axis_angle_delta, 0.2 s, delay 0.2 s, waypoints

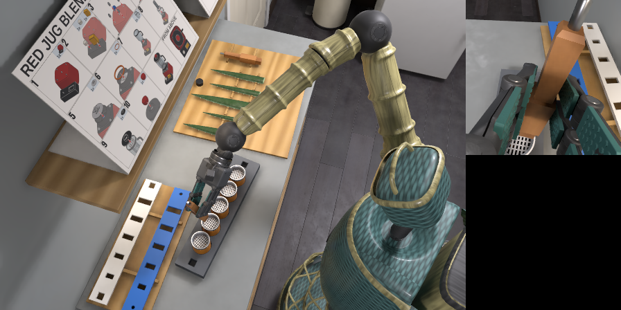R 545 246 1056, -6 77 -64, 100 1 -7, 25. Base. Camera 145 605 2223, 31 -41 -86, -80 -60 0

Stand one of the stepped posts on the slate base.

position: -4.3 8.8 -0.5; rotation: 0.78 -0.07 0.62 16.5; gripper: 1.5
base: 0.0 0.0 -0.1
